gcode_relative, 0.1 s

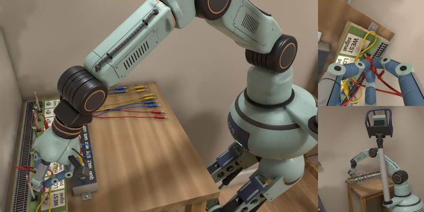R 673 221 95, 47 0 -88, 88 0 47, 6, tips 0 -10 145, 11 5 146, -10 4 145. Base. Camera 557 744 612, -24 -80 -55, -96 29 0

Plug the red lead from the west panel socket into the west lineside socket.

G91 G1 X-0.8 Y0.3 Z-2.2 A0.0 B0.0 C0.0 S0.0
